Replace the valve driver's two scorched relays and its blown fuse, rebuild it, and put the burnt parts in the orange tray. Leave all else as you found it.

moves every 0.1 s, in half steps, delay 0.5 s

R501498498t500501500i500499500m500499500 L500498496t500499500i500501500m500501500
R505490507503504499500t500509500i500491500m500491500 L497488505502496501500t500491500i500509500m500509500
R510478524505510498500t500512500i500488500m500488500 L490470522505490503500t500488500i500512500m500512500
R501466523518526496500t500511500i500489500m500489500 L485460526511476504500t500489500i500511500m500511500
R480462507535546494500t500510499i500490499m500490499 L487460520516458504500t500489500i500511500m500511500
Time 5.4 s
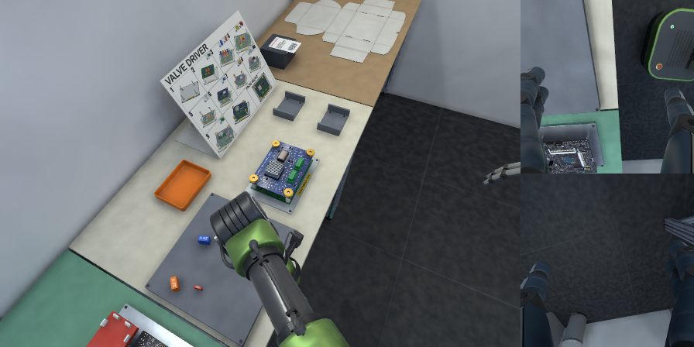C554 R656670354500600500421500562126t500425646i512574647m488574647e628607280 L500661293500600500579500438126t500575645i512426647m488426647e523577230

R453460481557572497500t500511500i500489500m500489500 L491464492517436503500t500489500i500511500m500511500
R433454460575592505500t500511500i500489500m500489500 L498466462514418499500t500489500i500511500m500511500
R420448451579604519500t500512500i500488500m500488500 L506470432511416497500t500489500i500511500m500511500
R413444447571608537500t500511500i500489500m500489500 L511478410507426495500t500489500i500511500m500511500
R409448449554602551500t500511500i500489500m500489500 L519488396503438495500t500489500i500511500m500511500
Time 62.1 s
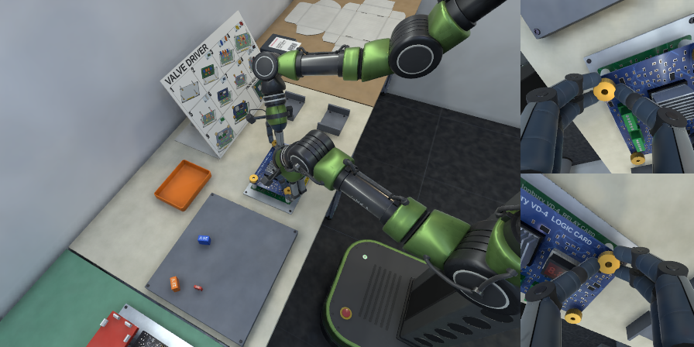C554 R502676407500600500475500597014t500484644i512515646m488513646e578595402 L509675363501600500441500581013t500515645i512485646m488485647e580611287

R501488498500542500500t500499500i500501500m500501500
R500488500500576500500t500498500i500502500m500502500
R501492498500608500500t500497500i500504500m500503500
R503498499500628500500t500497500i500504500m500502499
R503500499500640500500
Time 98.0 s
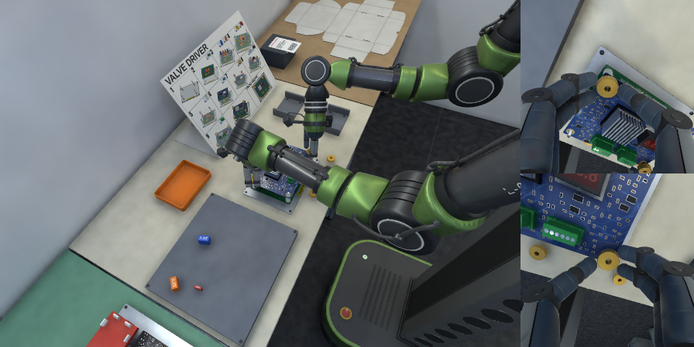C554 R528674398500600501511499599023t500479645i512520646m488519647e611609392 L485675375500600498508502600023t500520645i512481646m488480647e554606307

R498510499502618505500 L505510498499618497500
R498508499502578505500 L505508498499580497500
hold
Lt500500501
hold
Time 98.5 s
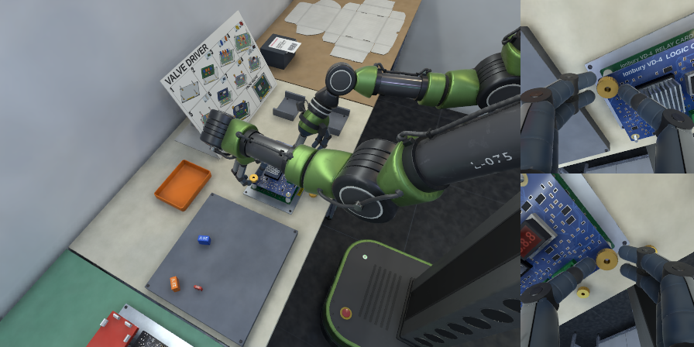C554 R528675398502600500590498543026t500478645i512521646m488522647e626610388 L485675375498600500589502545024t500521645i512480647m488479647e539598317

hold
hold
R501500498500498500500t500506500i500494500m500494500 L501498498500498500500t500494500i500505500m500505500
R502500497501496498500t500510500i500491500 L501498498501496498500
R504500497501494498500t500505500i500496500 L501498498501494498500t500494500i500505500m500505500
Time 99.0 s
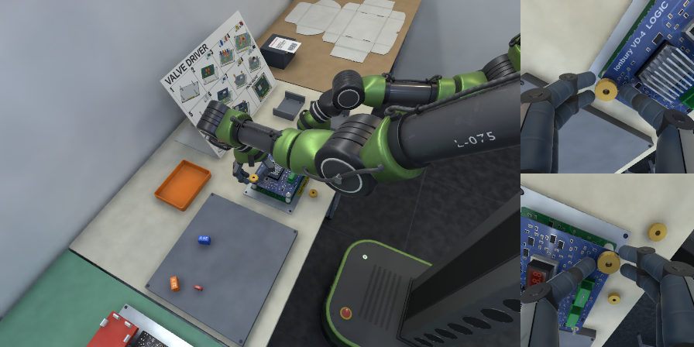C554 R528676398500600500600500501026t500478645i512521646m488522647e631610387 L486676375500600500600500503026t500522645i512479647m488479647e533592324

R504498497501488498500t500499500m500494500 L501498498500488500500t500499500i500505500m500505500
R504500497500458500500t500504498i500497499m500496499 L501498498500458500500t500500499i500505500m500500499
R504500497500422500500t500512495i500492497m500493497 L501498498499422502500t500496498i500501499m500502499
R502500497500390500500t500516494i500490497m500493497 L503498499502388501500t500488496i500504498m500506498
R502498497500368500500m500493497 L501498498502368501500t500483493i500508496m500511496
R502498497497356501500t500517494i500491497m500492497 L501498498502356501500t500480492i500511496m500513495
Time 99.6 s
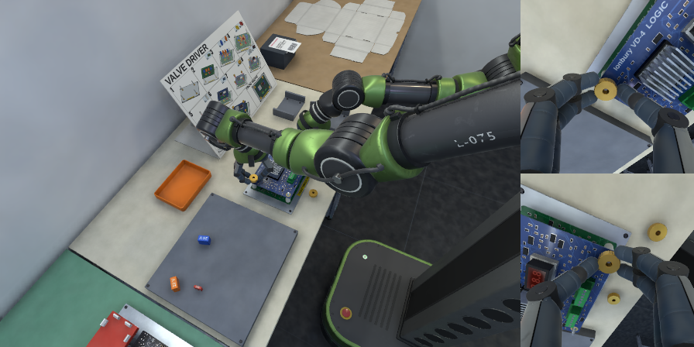C554 R528676398500600500600500502017t500482646i512516647m488517647e631610387 L486676375500600500600500504018t500518646i512483647m488483647e532591324

R504498497497350501500t500518493i500489496m500491496 L500498500502350501500i500511496
R504498497497348501500t500518492i500488495m500490496 L500496500502348501500t500482493m500511496
R504498497497348501500 L499496497502348501500
R504498497498350499500 L499496497503352502500
R504498500497354498500t500517493 L499496497503356502500
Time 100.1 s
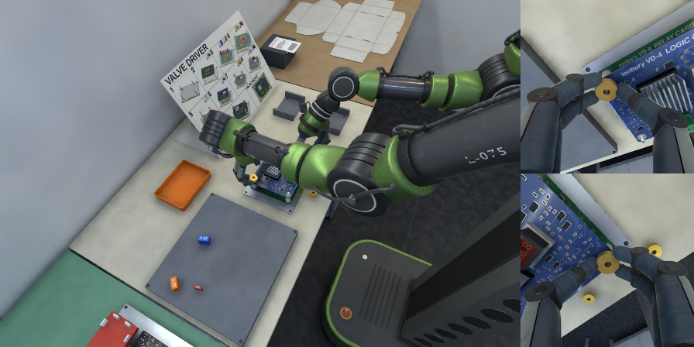C554 R528676398501600501586498550015t500482645i512515646m488515646e627611388 L485676375500600499585501553014t500517645i512486646m488485646e539598317

R503496499497384496500 L500496500503386502500
R503496499497426496500 L500496500503428504500
L500496500503466504500
hold
hold
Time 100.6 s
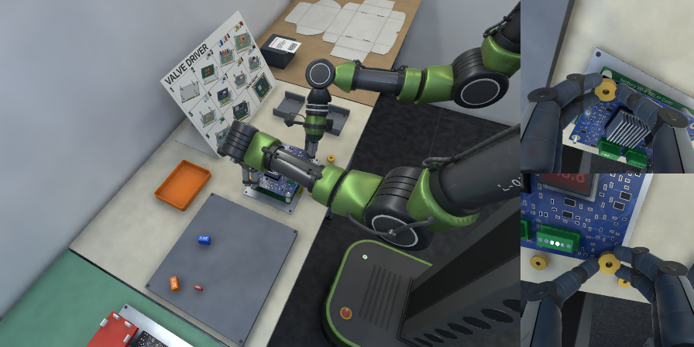C554 R528676398499600501503499600014t500484645i512515646m488514646e612609392 L485676376501600498500502600013t500516645i512486646m488486646e553606308

Rt500513495i500488496m500491497
Rt500510497i500491497m500493498 Lt500485493
R501496498500502500500t500505499i500495499m500497499 L501496498500502500500t500492497i500505498m500506498
R501496498500506500500t500500499i500500499m500500499 L501494498500506500500t500501500i500499500m500500501
R501492498502534501500t500499500i500502500m500501500 L502490497500534500500t500502500i500498500m500498500
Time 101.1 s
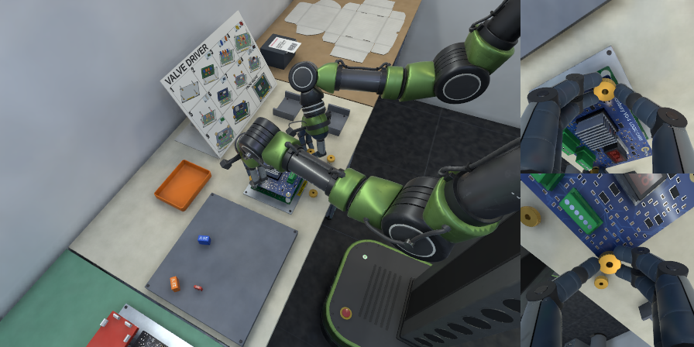C554 R529676398500600500453500588014t500484645i512515646m488515646e604607393 L485676376500600500451500587013t500515645i512486646m488485646e559607305

R501486498502576501500t500498500i500503500m500502500 L504486497500574500500t500503500i500498500m500497500
R501486498500614500500t500497500i500503500m500503500 L504486497500612500500t500503500i500497500m500496499
R501490498500636500500i500503500 L504490500500636500500t500503500i500496500
R501494498499646502500 L503492502503648499500i500497500
R501496498499650502500t500498500m500502500 L503496502503652499500t500501499m500499500
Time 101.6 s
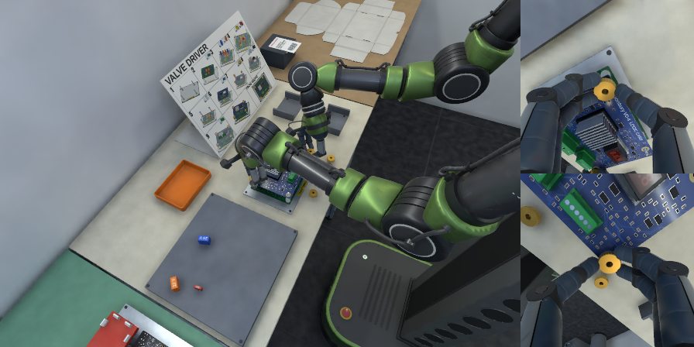C554 R528676398500600500454500589017t500483645i512517646m488517646e604607393 L485676376500600500452500588016t500517645i512484646m488483647e559607305

R501498498499652502500i500501500 L502496501504652497500i500499500
R501498498499650502500 L503496499501652498500t500501500i500499500
R501502498500646504500t500499500 L503500499499646497500
R500508500502638505500 L504506497499640497500i500499500m500499500
R498510499502618505500 L504510497499618497500
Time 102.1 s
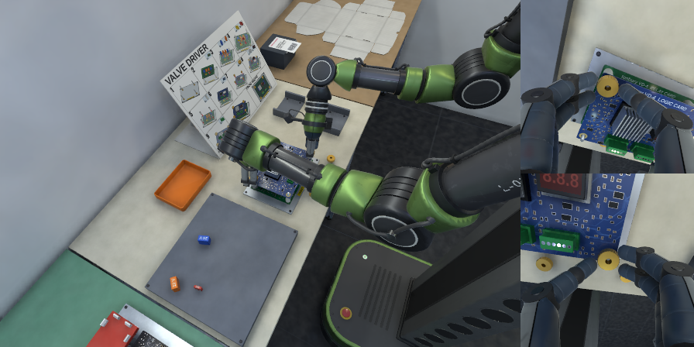C554 R528674398501600501531499595023t500480645i512520646m488520646e615609391 L485674375499600499528501596024t500521646i512480646m488480646e552605308

R498508499502578505500 L505508498499578497500
L504502497499542497500
L503500499498516499500
hold
hold
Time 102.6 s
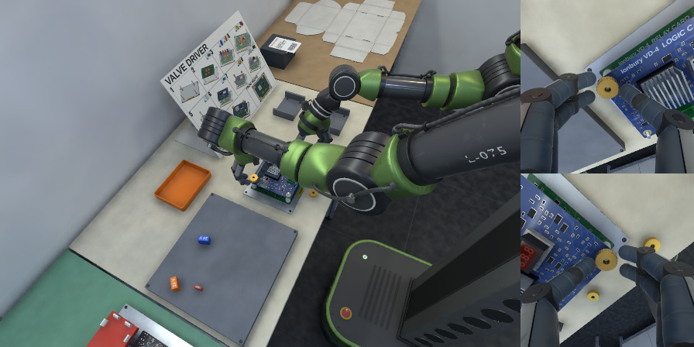C554 R528675398502600500597498526026t500478645i512521647m488521646e628611388 L485675375499600500596501528026t500523645i512479646m488479646e537596319

hold
R500500500500498500500t500506500i500495500m500495500 L503498499500498500500t500494500i500505500m500506500
R500500500500496500500t500510500 L503498499500496500500t500490500m500510500
R500500500500494500500t500504500 L501498498500494500500t500495500
R503500499500488500500t500499500i500498500m500495500 L501498498500488500500t500501500i500505500m500505500
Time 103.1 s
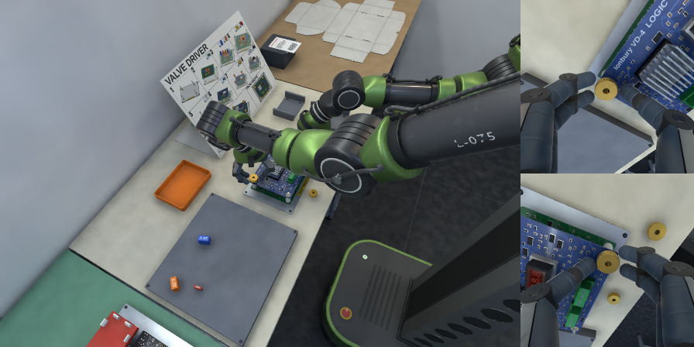C554 R528676398500600500600500501026t500478645i512521647m488521647e631610387 L486676375500600500600500503026t500523645i512479646m488479646e532591324

R504500497500458500500t500502499m500499499 L501498498502458501500t500495498i500503499m500502499
R504500497500422500500t500509497i500494498m500496498 L503500499500422500500t500487495i500506497m500506497
R501498498500388500500t500517494i500490496m500493497 L503500499500388500500t500481492i500509496m500511495
R501498498500368500500t500520492i500487495m500490496 L500498500500368500500t500481492i500511496m500513495
R502498497498356499500i500490496 L500498500502356501500
R504498497497350501500t500518492 L500496500502350501500t500483493
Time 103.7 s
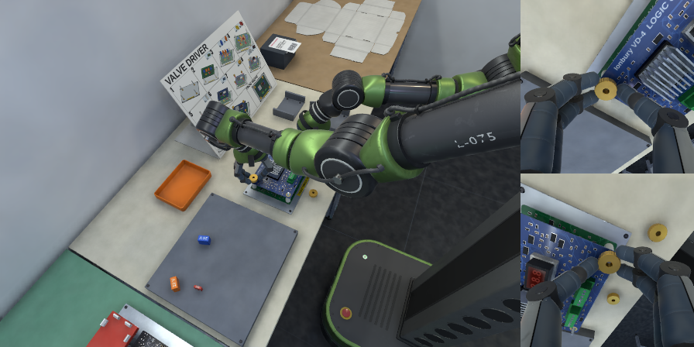C554 R528676398500600500600500504018t500482646i512518647m488517647e631610387 L486676375500600500600500506018t500519646i512483647m488484647e533592324

R504498497497348501500m500490497 L498496499502348501500
R505498498497348501500 L498496499502348501500
R504498500498350499500 L499498497502350501500
R504498500499354497500 L499498497503356504500
R504496500497384496500 L498496499503386504500
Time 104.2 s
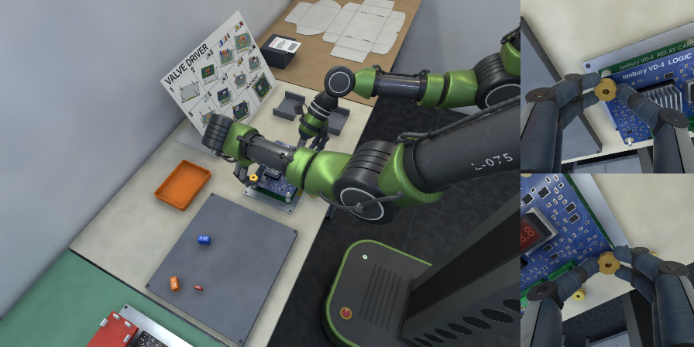C554 R528676398501600501575498566014t500484645i512515646m488514645e624610388 L486676376500600499573501568015t500517645i512485646m488485646e541599315

R503496499497428496500 L500496500503428504500
R503498499499466497500
hold
hold
hold
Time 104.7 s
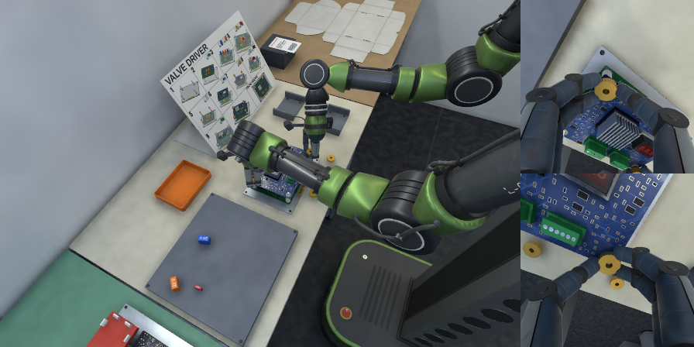C554 R528676398499600501483499598013t500484645i512515646m488514646e609608393 L485676376501600498480502598015t500517645i512485646m488486646e556606306

hold
hold
hold
L501496498
hold
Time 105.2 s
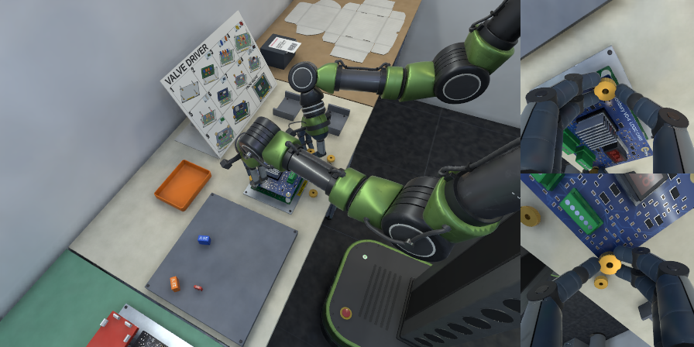C554 R528676398500600500453500588013t500485645i512516646m488515646e604607393 L485676376500600500451500587014t500517645i512484646m488485646e559607305

hold
R501496498500504500500t500511495i500492497m500492497 L501494498500504500500t500488496i500508497m500509497
R501494498500514500500t500503499i500498499m500498499 L501492498500514500500t500497499i500502499m500503499
R500488500500550500500t500499500i500501500m500501500 L502488497500550500500t500501500i500499500m500499500
R500484500500590500500t500498500i500502500m500502500 L502484497500590500500t500502500i500498500m500498500
R500484500499624502500t500497500i500503500m500503500 L504484497500624500500t500503500i500497500m500496500
R501490498499642502500i500503500m500503500 L504490500503642499500t500503500i500496500
R501496498499648502500t500499499i500502500 L503494502503650499500t500502499
R501498498499650502500t500498500m500502500 L503496502504652497500
R500498500499650502500i500501500 L503496502502652497500m500498500
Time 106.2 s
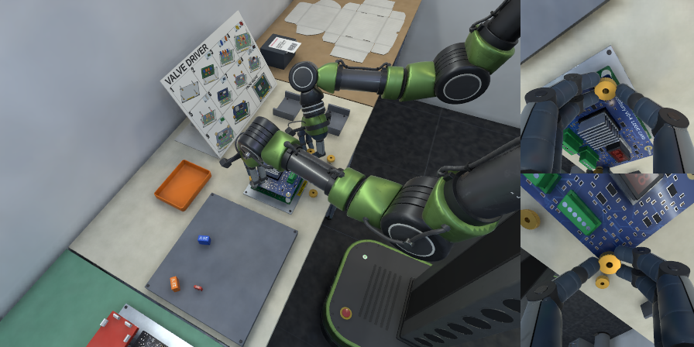C554 R528676398500600501460499592016t500483645i512516646m488516646e605607393 L485676376500600499458501591017t500518645i512483646m488484647e559607305

R500498500499650502500m500501500 L504498500502650497500
R501504498500644504500t500498500i500501500m500501500 L504504497499644497500t500500501i500499500
R501510498502634505500 L505510498499634497500
R499510497502602505500t500499500m500501500 L505510498499604497500
R498506499502562505500
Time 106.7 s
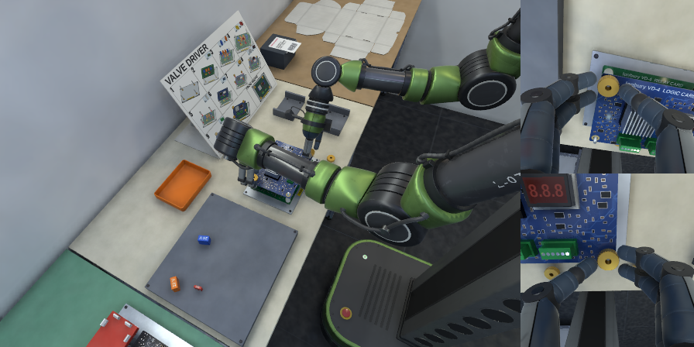C554 R528674398501600501548498588022t500480645i512520646m488520646e619610390 L485674375499600499546502589024t500522645i512480646m488481647e548603311

R498502499 L504500497499528497500
hold
hold
hold
R503500499500498500500t500501500i500499500m500499500 L502500501t500498500i500501500m500502500
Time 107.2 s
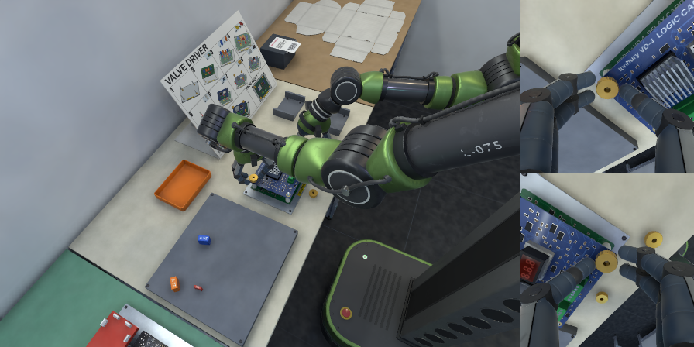C554 R528676398502600500599498513026t500478645i512520646m488521646e630610387 L485676375499600500599501515026t500522646i512479646m488479647e534594322

R504500497501496498500t500509500i500491500m500490500 L502500501499498502500t500495500i500510500m500506500
R503500499501494498500t500502500i500499500m500498500 L502500501499496502500t500495500
R501498498500486500500t500507497i500495498m500494498 L503500499500488500500t500495500i500505500m500506500
R504500497500456500500t500512494i500492496m500492496 L503498499500458500500t500499500m500501500
R504500497500422500500t500516494i500489496m500489496 L503500499500422500500t500493497i500505498m500505498
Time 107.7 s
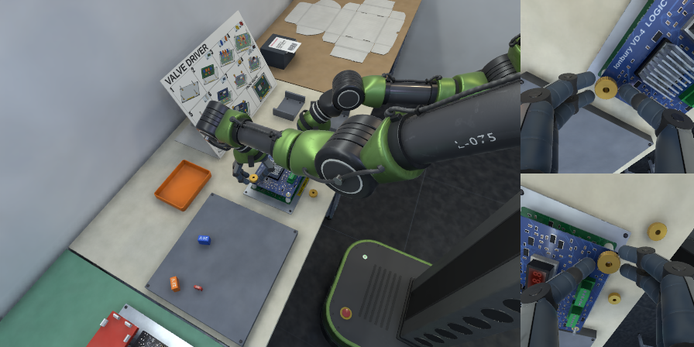C554 R528676398500600500600500501026t500478645i512521646m488521646e631610387 L486676375500600500600500503026t500522646i512479646m488479647e533592324

R504498497500390500500t500514495 L503500499500388500500t500487494i500509496m500510496
R504498497500368500500t500514495i500490497 L500498500502368501500t500486494i500510496m500511496
R504498497499356502500 L500496500502356501500t500485494i500510496m500511496
R504498497497348501500t500515494m500492497 L500496500502350501500t500484493i500511496m500512495
R504498497497346501500 L500496500502348501500
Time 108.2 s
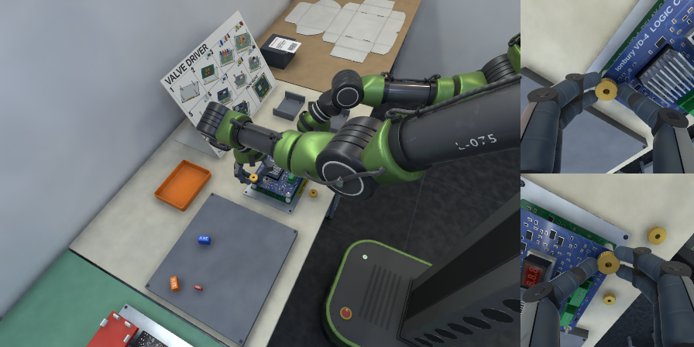C554 R528676398501600500599499514016t500482644i512516645m488516645e630610387 L486676375500600499599500515017t500518646i512485647m488483647e533592324

R504498497496346500500 L500496500502348501500
R504498497497350498500 L501496498503352502500
R504498497497354498500 L501496498503356502500
R504496497498384499500 L500496500503386502500
R504496497498426499500 L500496500503428504500
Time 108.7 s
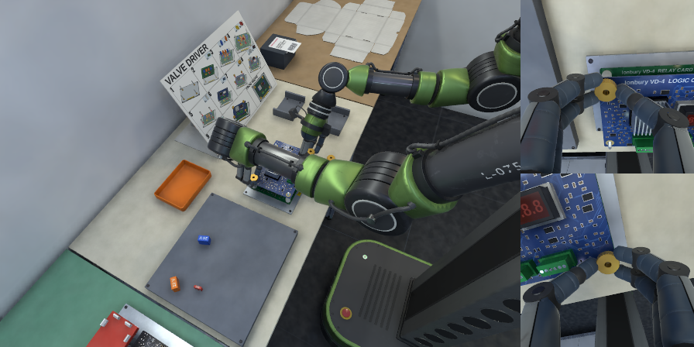C554 R528676398500600502551498586015t500482644i512515645m488514645e622610389 L485676376500600498549502587013t500516645i512487646m488486646e544601313

L502496501503466504500
L502496501
Rt500513495i500489496m500490496 Lt500490496i500508497m500508497
Lt500488496i500509497m500509497
Rt500512496 Lt500487495i500510496m500510496
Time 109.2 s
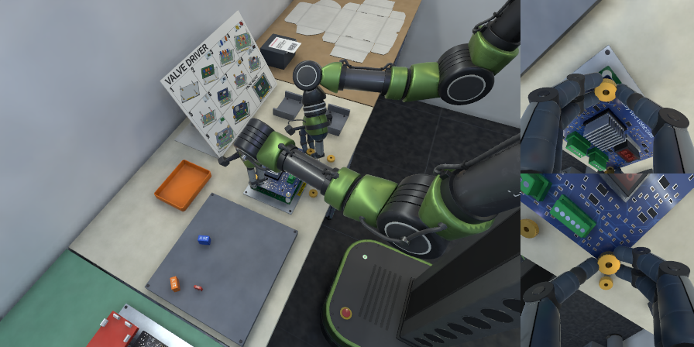C554 R528676398499600501461499592015t500483644i512516646m488515645e606608393 L485676375502600499459501591013t500516645i512487646m488486646e557607306

R501498498501502498500t500506498i500495498m500495498 L503496499500502500500t500494498i500505498m500505498
R501496498501506498500t500499500i500501500m500501500 L503494499500506500500t500501500i500501500m500501500
R501492498500534500500t500498500i500502500m500502500 L503490499500534500500t500502500i500499500m500499500
R501486498500576500500i500502500m500502500 L503486499500574500500t500503500i500498500m500497500
R501486498500614500500 L503484499500612500500t500503500i500497500m500496500
R501488498500636500500 L503488499500636500500
